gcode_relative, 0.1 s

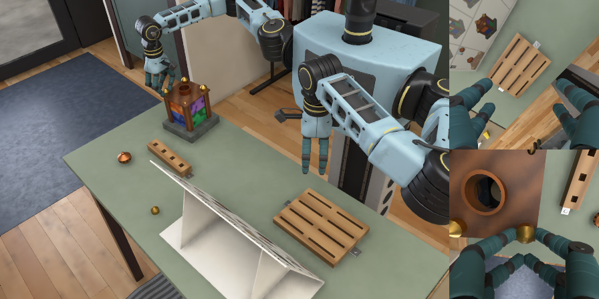R 276 -586 167, 0 -2 -100, 98 22 0, 18, tips 19 -15 131, 19 19 131, -19 6 128, -19 -6 128. L 252 51 251, 0 0 -100, -78 -63 0, 79, tips 19 48 131, 19 -48 131, -19 -48 131, -19 48 131. Base. Camera 802 453 895, -43 -60 -67, -75 65 -10

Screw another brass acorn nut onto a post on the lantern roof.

T1 G91 G1 X2.5 Y0.1 Z0.0 A0.0 B0.0 C5.9 S3.2
T1 M100 (thumb) 0.0 -4.1 1.5
T1 M100 (index) 0.0 6.0 2.5
T1 M100 (middle) 0.0 2.3 0.6
T1 M100 (ring) 0.0 -1.6 0.6
T2 G91 G1 X0.0 Y0.0 Z0.0 A0.0 B0.0 C0.0 S79.7
